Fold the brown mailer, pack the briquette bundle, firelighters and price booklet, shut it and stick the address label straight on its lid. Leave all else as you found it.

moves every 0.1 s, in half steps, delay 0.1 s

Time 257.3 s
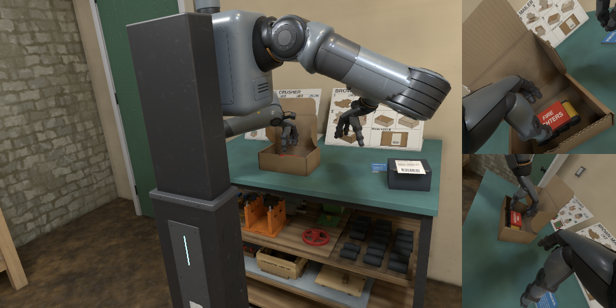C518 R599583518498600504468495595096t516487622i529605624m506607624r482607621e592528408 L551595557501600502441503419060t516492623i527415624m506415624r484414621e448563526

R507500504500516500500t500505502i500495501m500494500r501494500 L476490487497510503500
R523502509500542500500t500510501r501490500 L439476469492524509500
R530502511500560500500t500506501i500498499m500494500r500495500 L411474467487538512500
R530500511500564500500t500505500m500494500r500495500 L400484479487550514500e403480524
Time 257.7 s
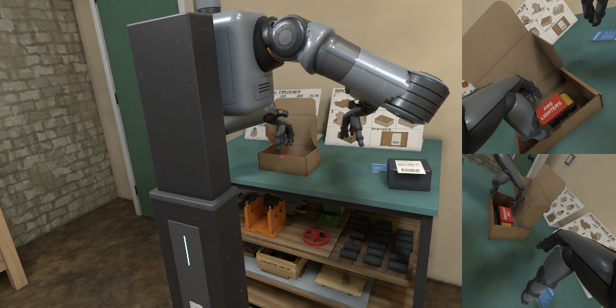C518 R603584520499600504488496599090t516493623i528596626m506602624r483599621e590530407 L543591552497600499432497427060t516492623i527415624m506415624r484414621e442564526

R532500513500564500500r500498500 L394492506489556514500e394464539
R534504515500564502500i500500499 L388496535491558514500
R534504515500566500500t500498500i500499500 L388498556493556513500
R534504513500566500500t500501500 L394496565496552509500
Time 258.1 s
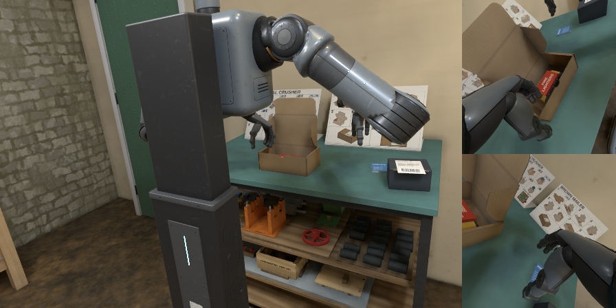C518 R610584522500600504535496594084t517496623i528597624m506597624r483597621e583540409 L519590555486599495409485460060t516492623i527415624m506415624r484414621e420557533

R534502511500566500500t500501500 L415490582498538502500
R534504513500564500500 L444484600500522492500
R534504513498564500500 L467480618501510484500
R536504514498564500500 L481478627502504480500
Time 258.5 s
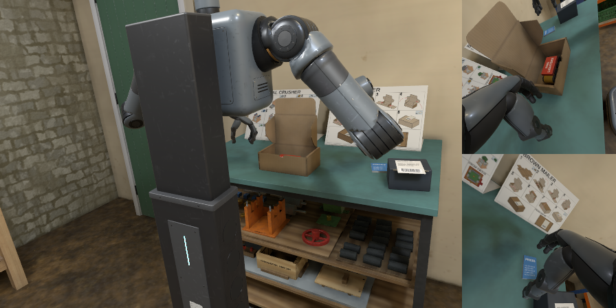C518 R617585525501600503574497567084t517497624i528597625m506597624r483597621e577551419 L503587574487599498402487484060t516492623i527415624m506415624r484414621e404543540

R534504515500564500500 L486478630503500478500
R534504513500566500500 L486478630503500476500
R534502513498566502500 L488484594504500482500
R534502513498564502500 L495492542
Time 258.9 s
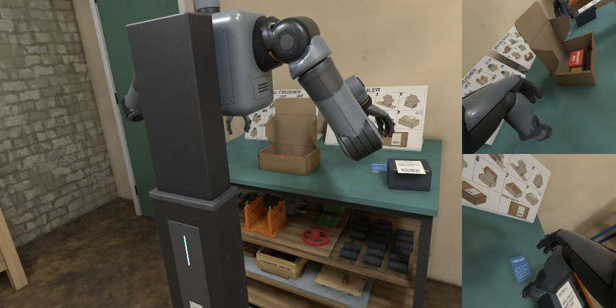C518 R625585528502600502597497524084t517497623i528597625m506597624r483597621e573557434 L501582602504600501401504485060t516492623i527415624m506415624r484414621e404538546

R534504513500564500500
R534506511500562500500
R528516510498552500500
R521534509498540500500
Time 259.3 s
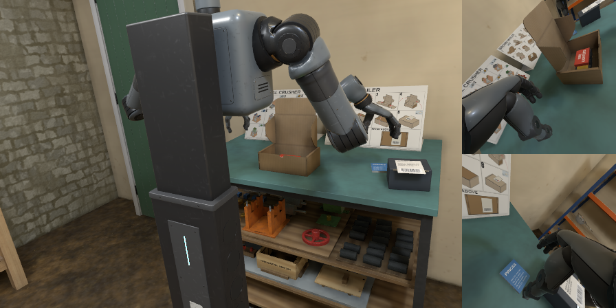C518 R632586531502600500598498478084t517497623i528597625m506597624r483597621e572558453 L501582604505600501401505485060t516492623i527415624m506415624r484414621e405537547

R511556504500524500500e497496526
R506574501500510500500e494500507
R502562498e494502499
R500530500
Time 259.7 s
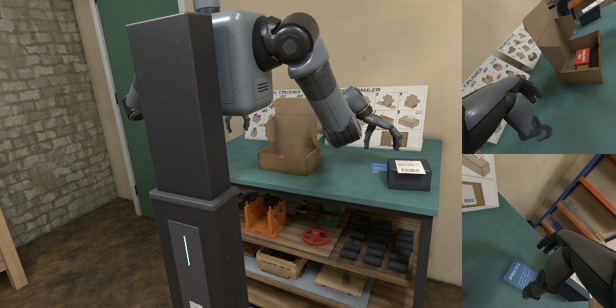C518 R634599532502600499593498463084t517497623i528597625m506597624r483597621e571556460 L501582604505600501401505484060t516492623i527415624m506415624r484414621e404537547

hold
R498498500
hold
hold
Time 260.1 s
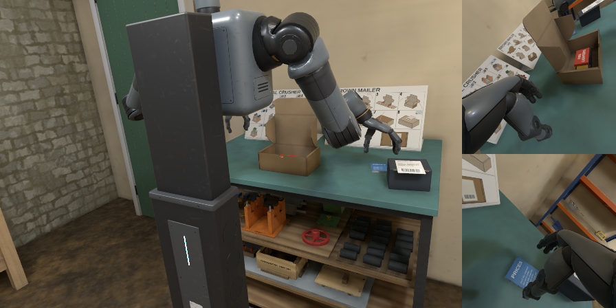C518 R634601532502600499593498463084t517497623i528597625m506597624r483597621e571557460 L500582604505600501401505484060t516492623i527415624m506415624r484414621e405537547

hold
hold
R500498500
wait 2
R502504498
R502534498
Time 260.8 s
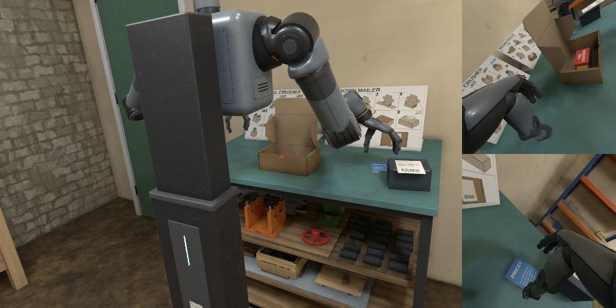C518 R634601532502600499593498463084t517497623i528597625m506597624r483597621e571557460 L501582604505600501401505484060t516492623i527415624m506415624r484414621e405537547

R504564501
R502570500
R502556500
R500530500
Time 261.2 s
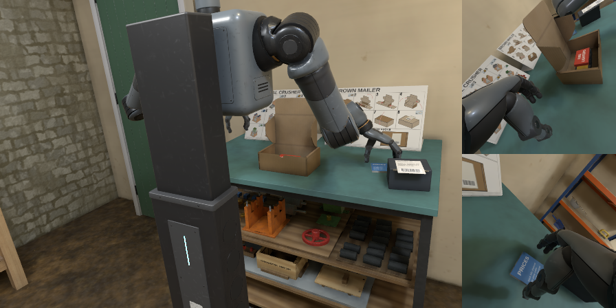C518 R635613532502600499593498463084t517497623i528597625m506597624r483597621e570557461 L501582604505600501401505484060t516492623i527415624m506415624r484414621e405537547

R500508500
hold
hold
R500500500
R500504500
